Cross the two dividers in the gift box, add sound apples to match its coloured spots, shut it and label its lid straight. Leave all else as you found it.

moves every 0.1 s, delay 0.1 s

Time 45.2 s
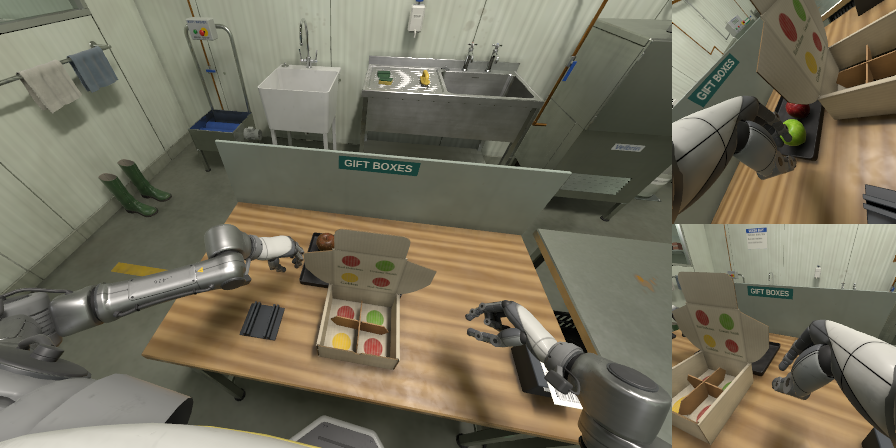C547 R580642304445580526515478596005t516535635i517566636m507547580r489544571e650585197 L472663361507599514414513451023t515469634i525430635m507430635r488429631e378605288

L543502525
L536502516500501500500
L527501510500502500500
L514500504
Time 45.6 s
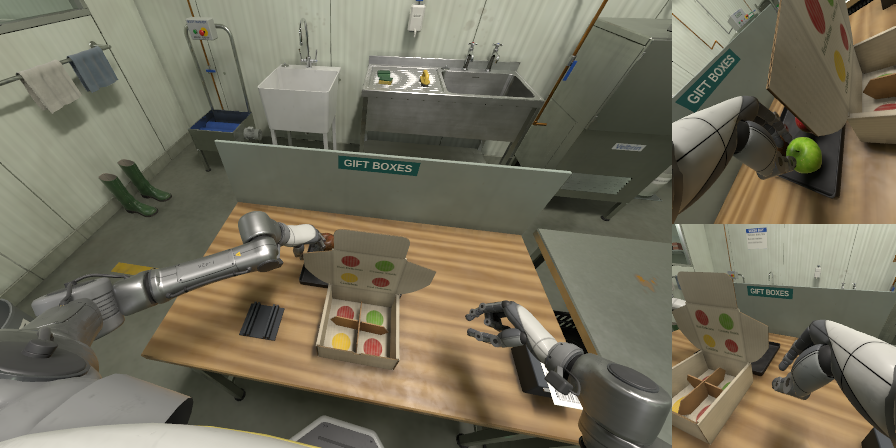C547 R580642304445579526515478596005t516535635i517566636m507547580r489544571e650585196 L486664369507599513414513451023t515469634i525430635m507430635r488429631e391611298

hold
L500499499
hold
hold
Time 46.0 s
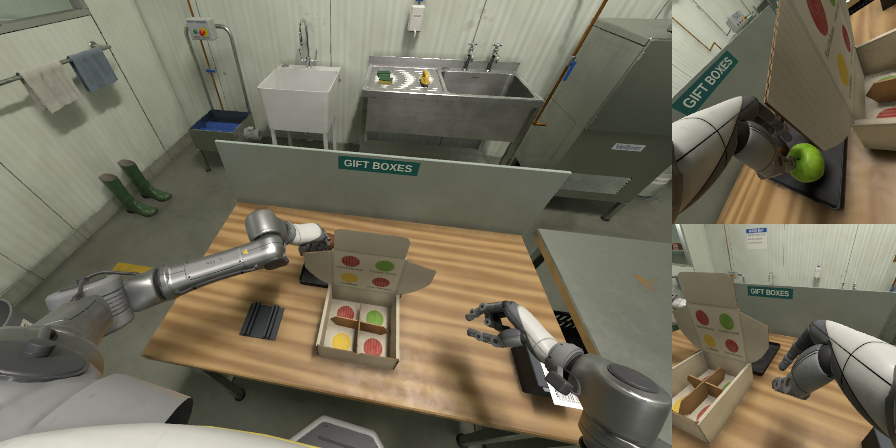C547 R580642304445579526515478596005t516535635i517566636m507547580r489544571e650585197 L488664370507599513414513451023t515469634i525430635m507430635r488429631e392611299

hold
L499499499
L498499499
hold
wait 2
